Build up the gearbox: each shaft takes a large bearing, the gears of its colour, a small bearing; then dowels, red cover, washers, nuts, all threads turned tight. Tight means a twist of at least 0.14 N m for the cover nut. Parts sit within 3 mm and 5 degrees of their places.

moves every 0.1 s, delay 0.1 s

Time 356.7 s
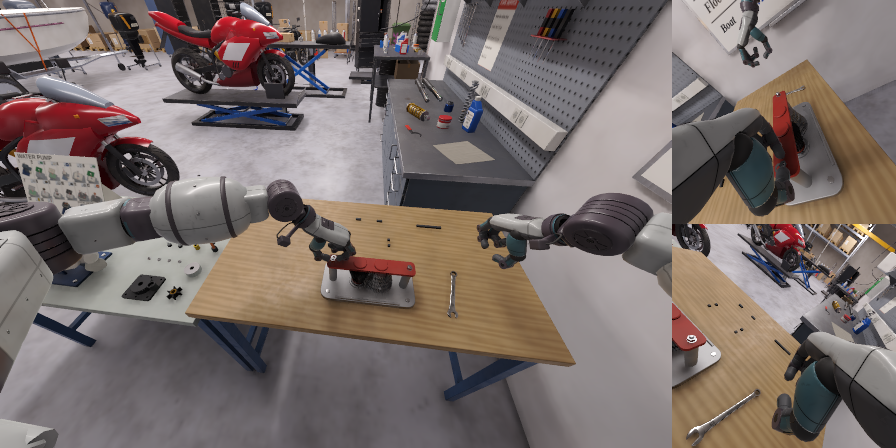C545 R607624345500600500486500599013t524534633i526582636m508554593e671555222 L499642352500600501400500499006t524461633i527423636m508445593e369573311

L501499500499545500500e531522517
L501500499499551501500
L501500498499556501500
L502500499499557501500
L502500499499544502500
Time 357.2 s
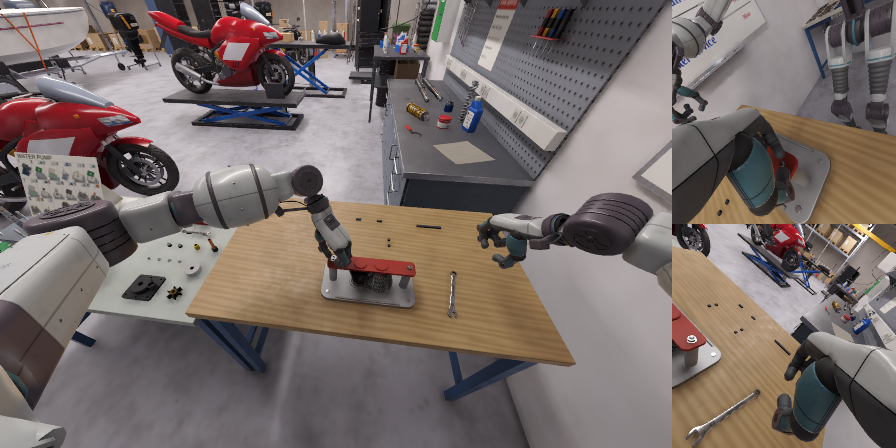C545 R607624345500600500486500599013t524534633i526582636m508554593e672555222 L500642352501600501432500574006t524461633i527423636m508445593e385579320

L502499500499523502500
hold
L498500499
hold
hold
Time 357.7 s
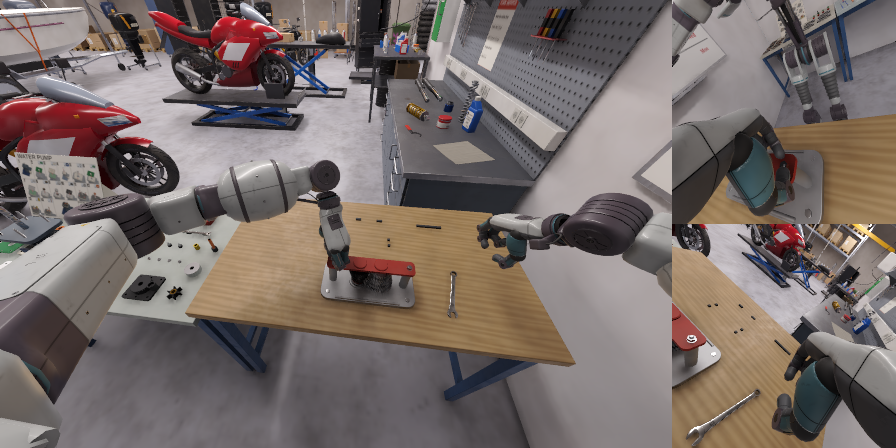C545 R607624346500600500486500599013t524534633i526582636m508554593e672555222 L500641351500600500457500590006t524461633i527423636m508445593e396580327

L500500500
hold
L499500499
hold
L499500500
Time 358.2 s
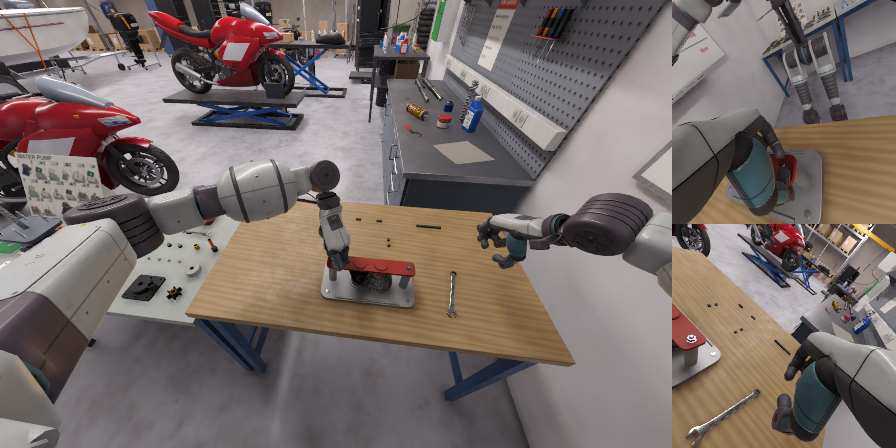C545 R607624345500600500486500599013t524534633i526582636m508554593e671555222 L500641351500600500457500590006t524461633i527423636m508445593e395580326

hold
hold
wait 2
L499499499
hold
hold
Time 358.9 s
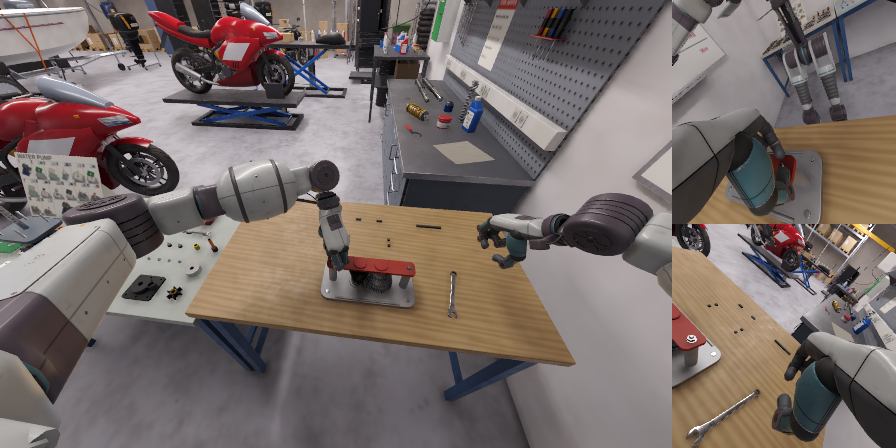C545 R607624345500600500486500599013t524534633i526582636m508554593e671555222 L499641351500600500457500590006t524461633i527423636m508445593e395580326

hold
Lt501498500i500502500
Lt500495500i500505500
Li500505500
Lt500496500i500505500
Lt500502500i500505500
Li501505500
